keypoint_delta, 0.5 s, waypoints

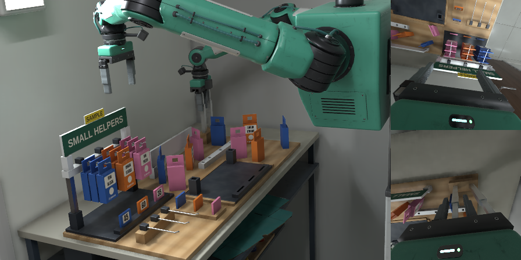R -13 556 2122, 0 100 0, 42 0 91, 36. L -246 321 1552, 0 100 0, -47 0 -88, 110. Base. Camera 724, -2 29 96, 100 8 0

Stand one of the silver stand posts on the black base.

R500503500510499523489499477 L500500500500500499500500499 B500500500
